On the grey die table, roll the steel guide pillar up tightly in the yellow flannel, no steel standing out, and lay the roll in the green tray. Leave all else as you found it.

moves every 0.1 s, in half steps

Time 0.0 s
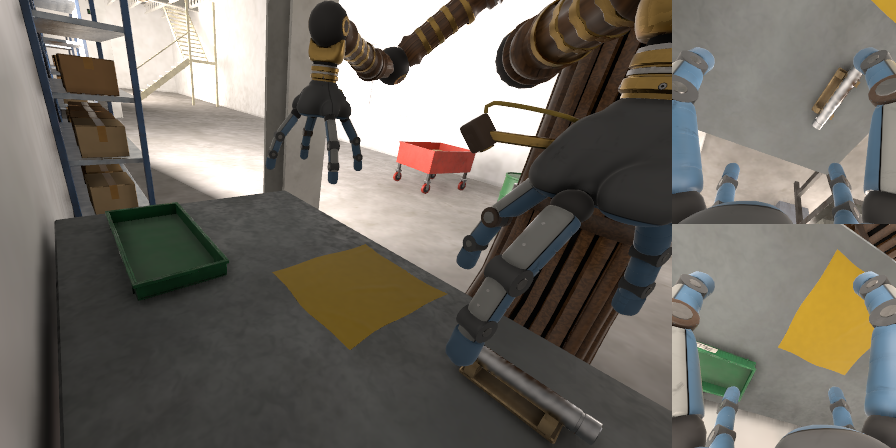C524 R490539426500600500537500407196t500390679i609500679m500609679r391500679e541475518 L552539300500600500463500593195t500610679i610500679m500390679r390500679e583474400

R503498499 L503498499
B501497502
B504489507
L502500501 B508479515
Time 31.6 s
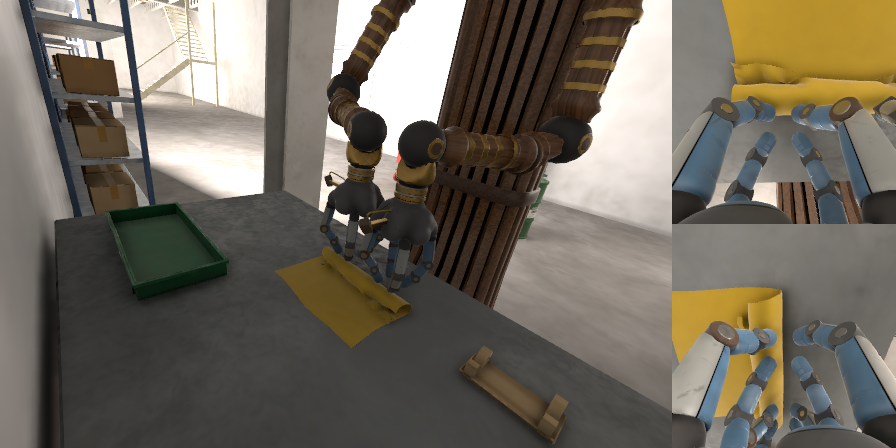C524 R516586410500600500599500490034t500475678i528500679m500528679r472500678e503498511 L537587383500600500401500511034t500526678i528500678m500472679r472500679e630510428

R467506474r500499501 L467506474t500503501i500500501
R467510474t500496501 L467510474
R466512475t500495502r498499502 L469510475t500504502i502501502
R466510475t500498501 L470508476t500501501
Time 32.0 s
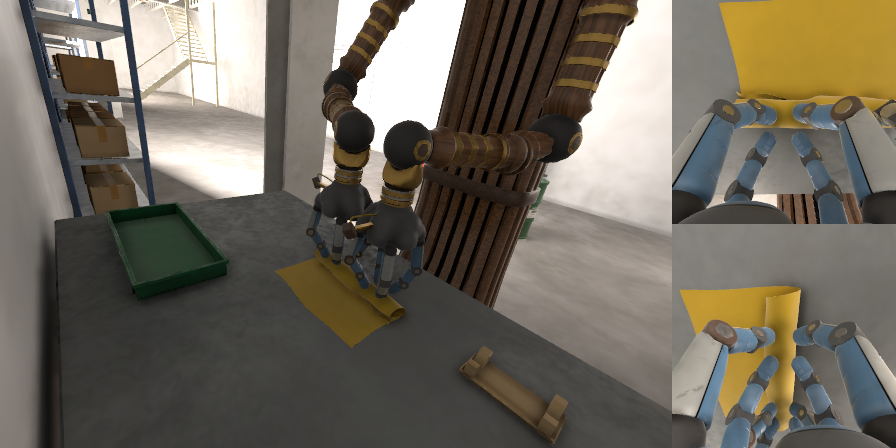C524 R508587404500600500599500490037t500472679i528500679m500528679r476501677e500496505 L530587377500600500401500511036t500528679i524499677m500472679r472500679e622509424

R469502478t500501500r496499503 L470502476i504501502
R470492476 L469492475t500499500
R466490475r500500499 L469490475
R469494475r501500499 L469494475i500500499
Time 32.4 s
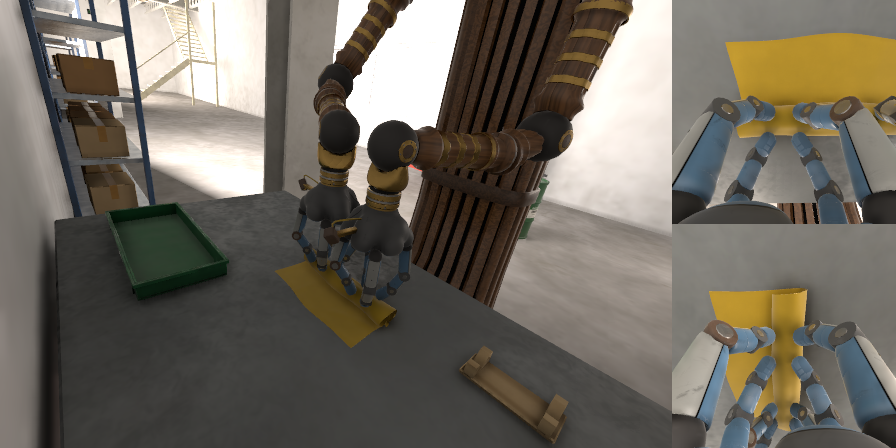C524 R500587398500600500599500490036t500472679i528500679m500528679r472500680e496493499 L522587371500600500401500511037t500528679i529500679m500472679r472500679e614508420

R467500474 L467498474
R467504474 L467502474500500500500i499500500
R467508474 L467508474
R470508476m501501501 L471508478
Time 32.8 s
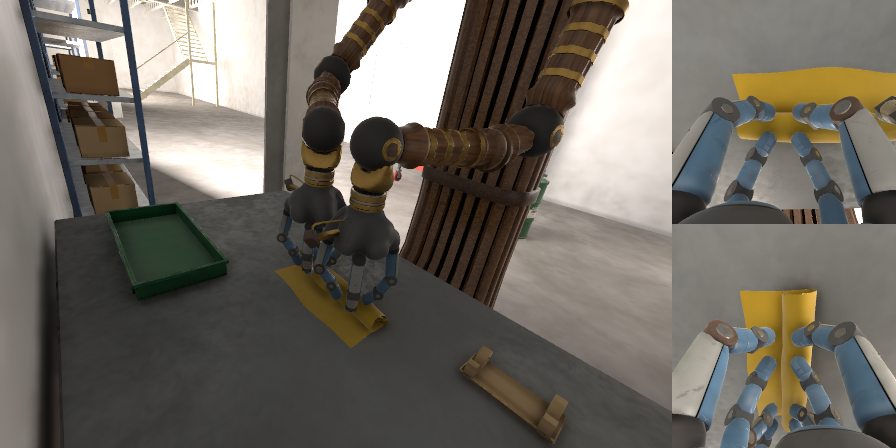C524 R494586392500600500599500490035t500472679i526500678m499526678r472500679e493489492 L515586365500600500401500511035t500528679i528500679m501473678r473500678e604506416

R486488489m501502502 L489486489
R506464506i503501502m501503502 L509464506
R534462531 L536462529
R559476549 L559478549
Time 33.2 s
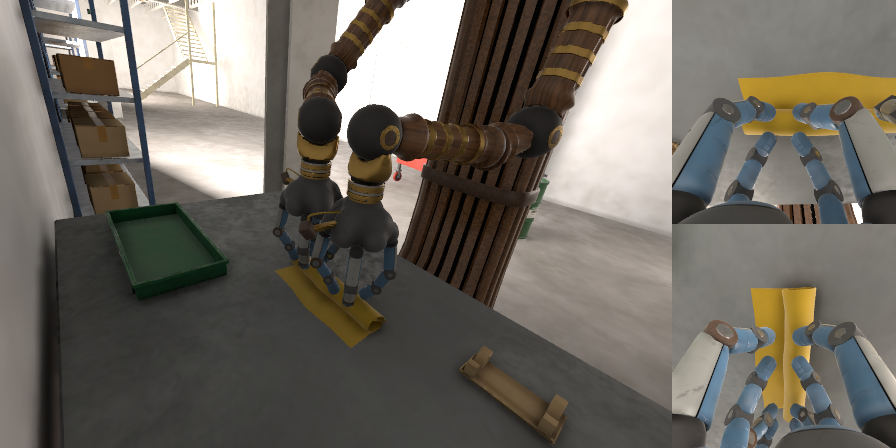C524 R493582392500600500599500490037t500472679i528500679m500528679r472500679e492489495 L515582365500600500401500510036t500528679i528500679m500472679r473500679e607507417

R567492554e523524548 L567492554
R560498547e520520539 L560498547
R534502528 L534502528
R511502508m500499500
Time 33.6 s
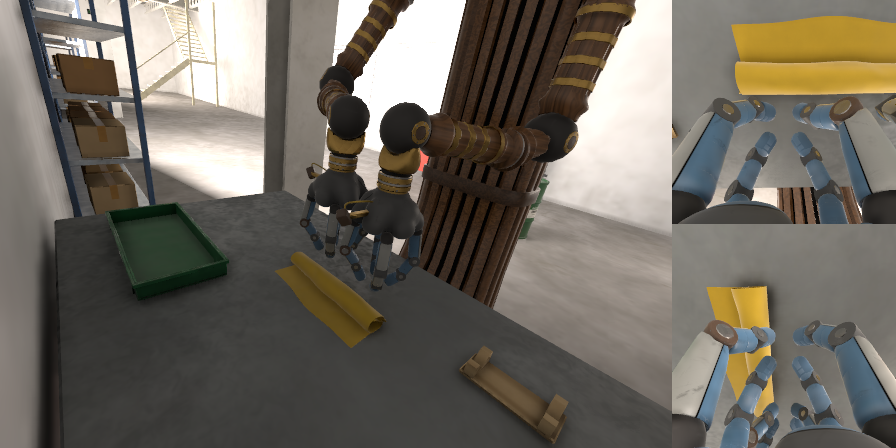C524 R505580402500600499599500490037t500472679i528500679m500528679r472500679e497494505 L527580375500600499401500511036t500528679i528500679m500472679r472500679e619509423

hold
hold
hold
hold
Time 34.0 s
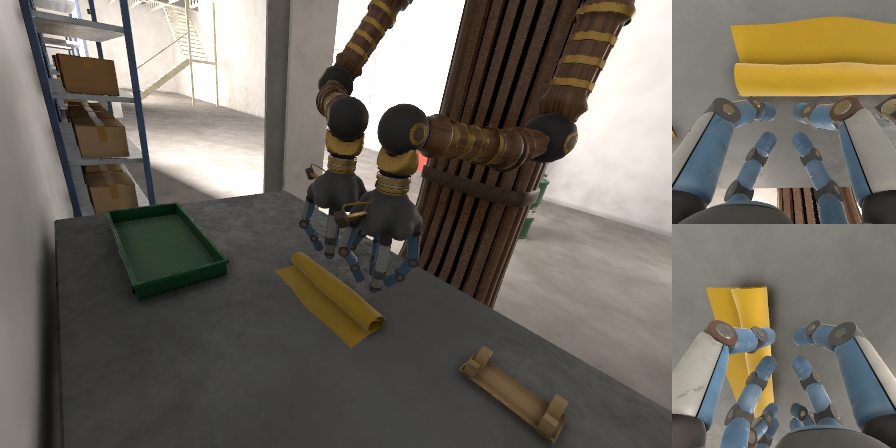C524 R504581401500600500599500490036t500472679i528500679m500527679r472500679e497494504 L526581374500600500401500511036t500528679i528500679m500472679r472500679e619509423

R504498504 L504498504
R503500506
L501498501
hold
